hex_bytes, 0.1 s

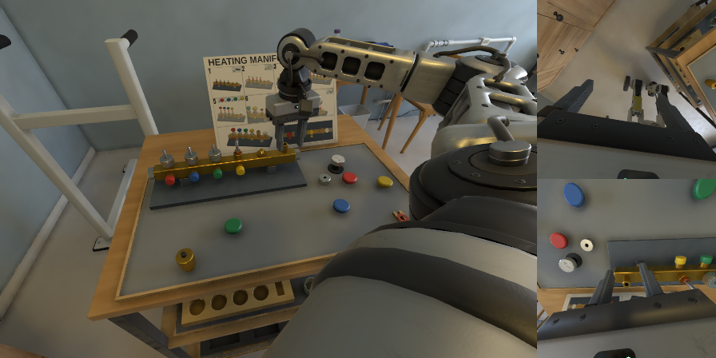R 53 326 476, 0 100 0, -92 0 -39, 44. L -425 196 -60, 0 100 0, 69 0 73, 110. Base. Head -47 43. Camera 1269, 0 69 73, 100 0 0

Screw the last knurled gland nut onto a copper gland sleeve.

8B77218BC8048015B4999800800800800800800000800800800800800
